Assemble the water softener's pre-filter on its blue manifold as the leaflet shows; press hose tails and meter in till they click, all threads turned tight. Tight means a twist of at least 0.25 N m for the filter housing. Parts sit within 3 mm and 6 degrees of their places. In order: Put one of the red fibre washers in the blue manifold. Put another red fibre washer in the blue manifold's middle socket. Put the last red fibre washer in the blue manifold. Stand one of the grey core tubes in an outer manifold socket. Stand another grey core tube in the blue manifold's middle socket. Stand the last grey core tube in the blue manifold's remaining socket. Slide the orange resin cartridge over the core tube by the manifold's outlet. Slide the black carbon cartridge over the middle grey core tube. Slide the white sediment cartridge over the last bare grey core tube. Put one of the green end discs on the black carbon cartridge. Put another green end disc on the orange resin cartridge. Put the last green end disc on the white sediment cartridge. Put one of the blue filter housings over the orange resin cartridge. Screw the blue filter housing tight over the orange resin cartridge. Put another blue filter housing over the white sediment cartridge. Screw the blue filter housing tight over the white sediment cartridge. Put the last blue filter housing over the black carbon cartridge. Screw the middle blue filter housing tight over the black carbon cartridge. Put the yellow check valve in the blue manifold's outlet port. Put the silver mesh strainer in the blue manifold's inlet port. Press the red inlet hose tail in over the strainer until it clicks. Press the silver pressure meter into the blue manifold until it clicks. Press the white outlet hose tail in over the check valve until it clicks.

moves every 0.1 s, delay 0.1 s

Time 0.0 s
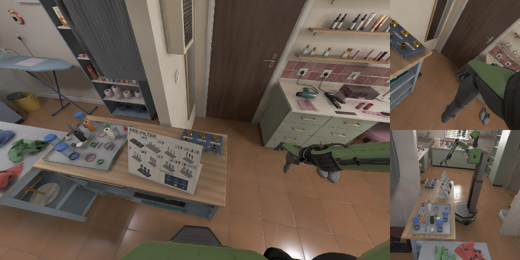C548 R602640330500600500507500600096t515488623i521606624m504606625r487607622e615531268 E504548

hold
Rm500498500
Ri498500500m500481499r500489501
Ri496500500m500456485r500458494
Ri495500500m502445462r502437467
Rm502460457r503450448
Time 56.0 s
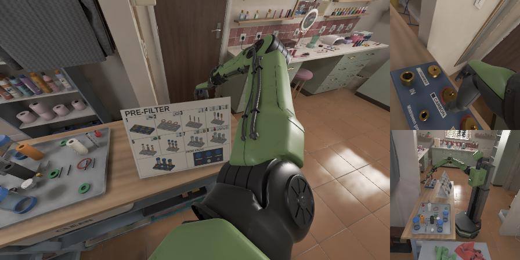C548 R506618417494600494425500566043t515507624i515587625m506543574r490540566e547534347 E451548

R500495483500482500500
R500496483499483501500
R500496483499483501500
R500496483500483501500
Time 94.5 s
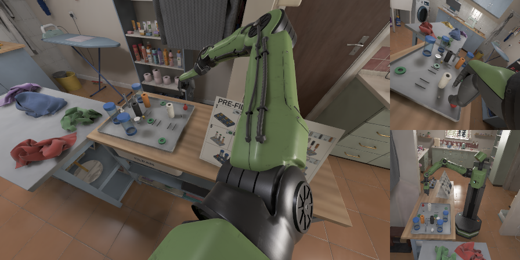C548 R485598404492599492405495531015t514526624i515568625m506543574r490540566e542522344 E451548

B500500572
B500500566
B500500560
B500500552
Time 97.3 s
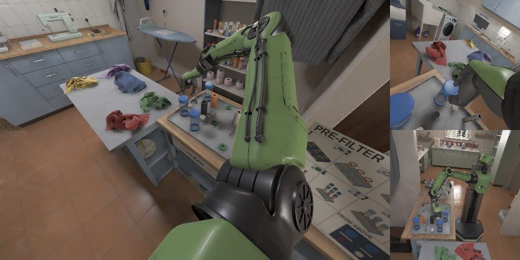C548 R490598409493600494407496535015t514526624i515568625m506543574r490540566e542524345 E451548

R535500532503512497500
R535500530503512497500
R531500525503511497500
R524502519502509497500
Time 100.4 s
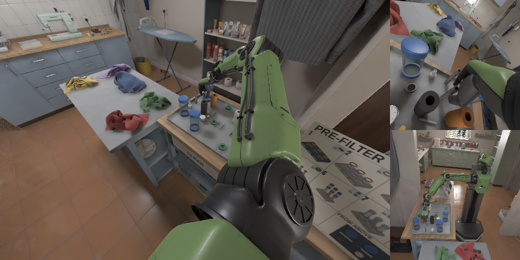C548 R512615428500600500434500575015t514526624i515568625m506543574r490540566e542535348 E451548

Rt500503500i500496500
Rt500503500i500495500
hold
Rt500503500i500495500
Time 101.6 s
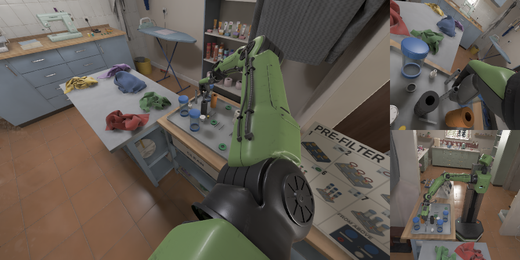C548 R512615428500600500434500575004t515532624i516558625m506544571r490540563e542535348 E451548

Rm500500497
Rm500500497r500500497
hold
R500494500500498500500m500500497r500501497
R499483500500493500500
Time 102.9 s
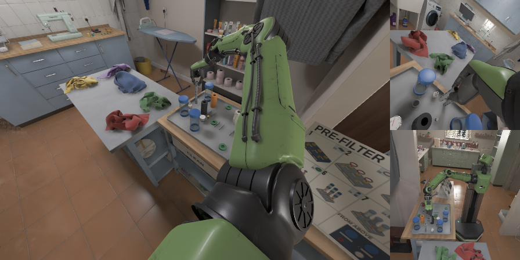C548 R498590423494600503412494548004t515533624i516558625m507545563r490543556e541524346 E451548

R474473478501486502500
R475483474500487501500
R476492472499488500500
R480496474499489500500
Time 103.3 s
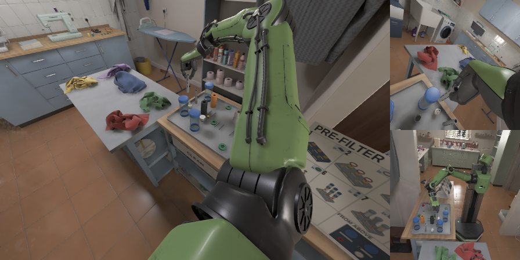C548 R486578413491600503404491527004t515533623i516558625m507545562r490543556e539516343 E451548

R486499480499492500500
R494499490
hold
hold
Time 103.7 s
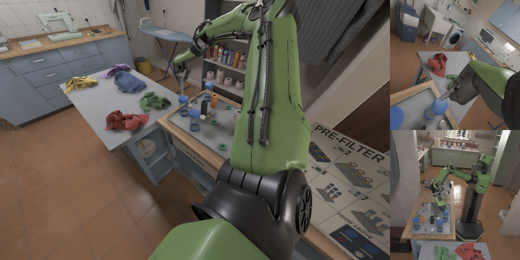C548 R481577407491600501402491518004t515533623i516558625m507545562r490543556e539514342 E451548

hold
B500500498
B500500492
B500500482
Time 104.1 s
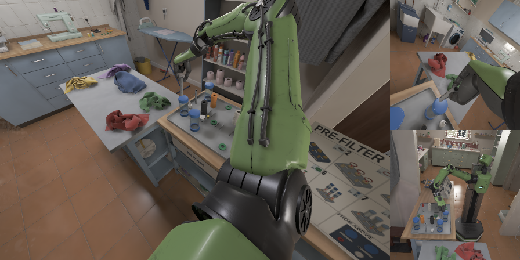C548 R481577406491600501402491518004t515533623i516558625m507545562r490543556e540514342 E451548

B500500471
R502500500t503512497r500501500 B500500462
B500500454
B500500446
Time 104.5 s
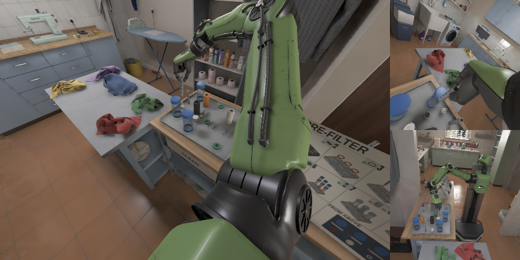C548 R481578407491600501402491518004t515533624i516558625m507545562r490543556e539514342 E451548

B500500439
R501500500 B500500433
B500500427
B500500423
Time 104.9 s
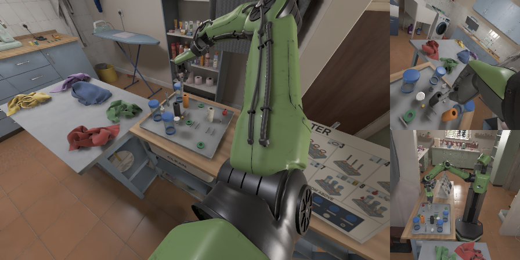C548 R481578407491600501402491518004t516533624i516558625m507545562r490543556e543514341 E451548

B500500420
B500500417
R500499500 B500500416
B500500416
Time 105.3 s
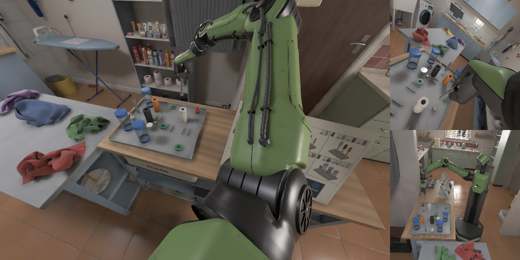C548 R481578407491600501402491518004t516533624i516558625m507545562r490543556e543514341 E451548

B500500417
B500500419
R500499499 B500500423
B500500429
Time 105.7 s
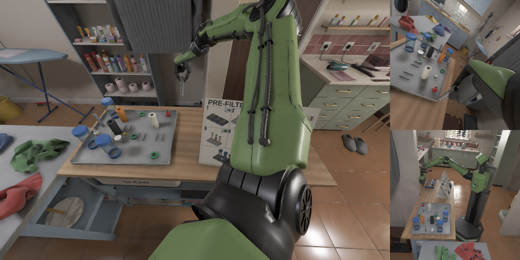C548 R481578407491600501402491518004t516533624i516558625m507545562r490543556e539514342 E451548

B500500434
R499500499 B500500440
B500500447
R499500499 B500500456
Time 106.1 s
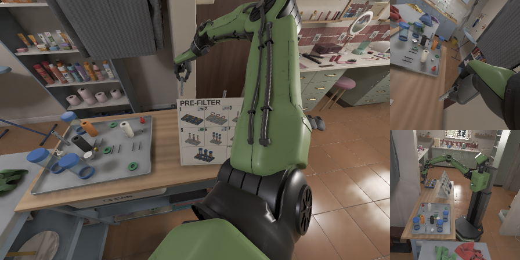C548 R481578407491600500402491518004t516533624i516558625m507545562r490543556e539514342 E451548

B500500465
R498500499 B500500473
B500500483
R498499499 B500500492
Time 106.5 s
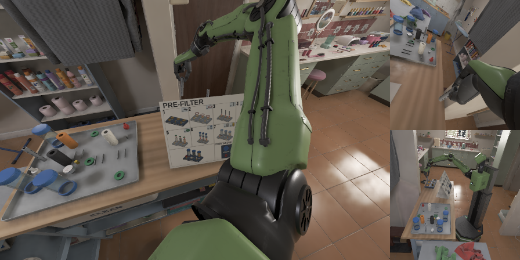C548 R481578407491600501402491518004t516533624i516558625m507545562r490543556e540514342 E451548

hold
Rt501512496
hold
hold
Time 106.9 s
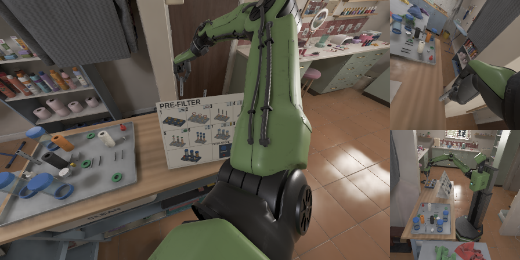C548 R481577406491600501402491518004t516533624i516558625m507545562r490543556e539514342 E451548

R509502511501503500500
R519505522502507499500
R528507531503510499500
R533507534503512499500
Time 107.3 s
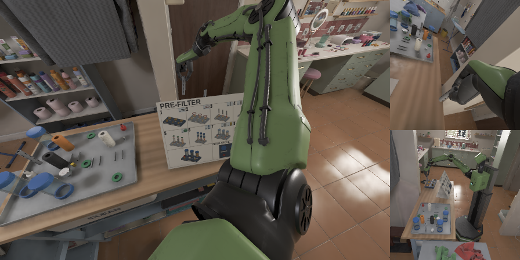C548 R485578411491600502403491522004t516533624i516558625m507545562r490543556e540516343 E451548

R536507534504513498500
R537506532505513498500
R538506529504512498500
R539507524503512498500
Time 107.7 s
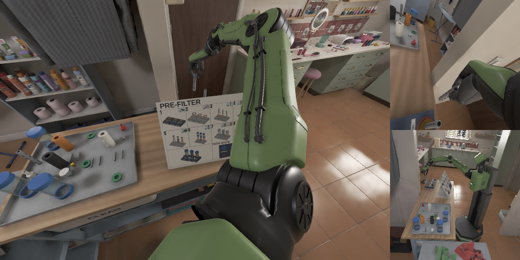C548 R500581425494599509408491539004t516533624i516558625m507545562r490543556e541522345 E451548

R540511517501510498500
R541515509498509499500
R543518503496508499500
R544520499495508499500
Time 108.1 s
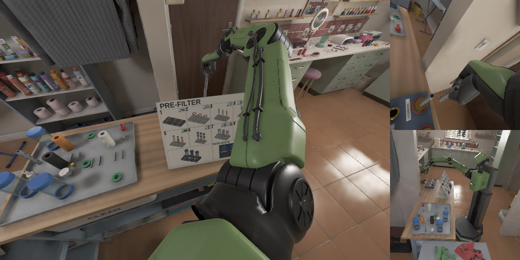C548 R517586432497599510415493552004t516533624i516558625m507545562r490543556e544529346 E451548

R540520497494508499500
R534519496495508499500
R523517497496507499500
R511515498497505499500
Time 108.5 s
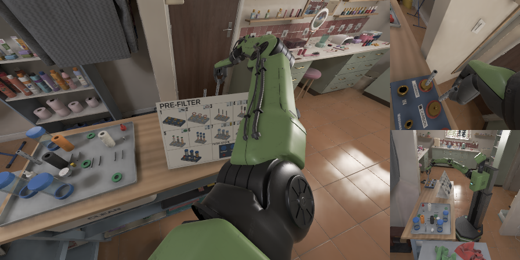C548 R534594431499600503422498562004t516533624i516558625m507545562r490543556e549536346 E451548

R504510499499503499500
R501505500
hold
hold
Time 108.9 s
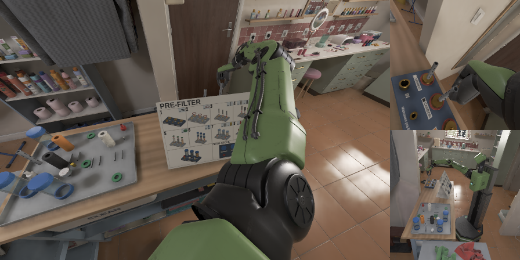C548 R537599431500600500425500566004t516533624i516558625m507545562r490543556e551538346 E451548

hold
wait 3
R499502500500501500500
R498504500500502500500
R498504500
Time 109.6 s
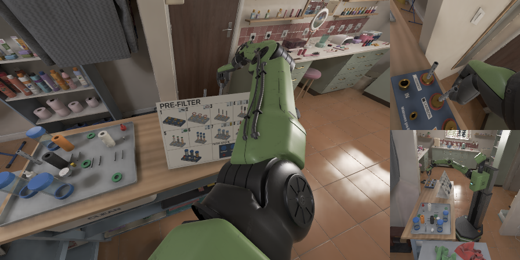C548 R537599431500600500425500566004t516533624i516558625m507545562r490543556e551538346 E451548

R499502500500501500500
R500502500500501500500
R500503500
R500505500500501500500
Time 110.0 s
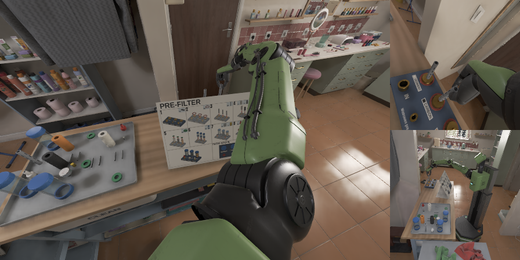C548 R537601431500600500427500568004t516533624i516558625m507545562r490543556e551538346 E451548

R500505500
R500503500500501500500
hold
hold
